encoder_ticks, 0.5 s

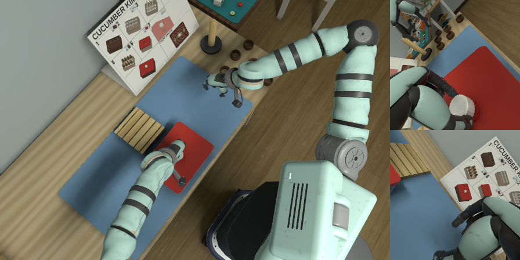R joints 132 85 -124 125 -125 50 -127, 514 -242 161, 1 0 -100, 98 18 1, 28, tips 13 11 104, 13 67 105, 6 37 62. L joints 109 52 -96 107 112 -40 5, 482 1 111, 1 2 -100, -21 98 2, 17, tips 13 -19 104, 13 -60 105, 6 -37 55. Torso joints 169. Base. Camera 300 165 1105, 18 -26 -95, -80 -60 1
3553,3021,638,3470,623,2618,605,28,13,11,104,13,67,105,6,37,62,3289,2638,961,3264,3325,1591,2107,17,13,-19,104,13,-60,105,6,-37,55,169,0,0,2048

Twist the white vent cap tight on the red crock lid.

3555,3022,638,3471,624,2620,603,28,13,10,104,13,67,105,6,37,61,3148,2437,1202,2899,3838,893,1428,2,13,-33,101,15,-47,102,6,-38,53,169,0,0,2048
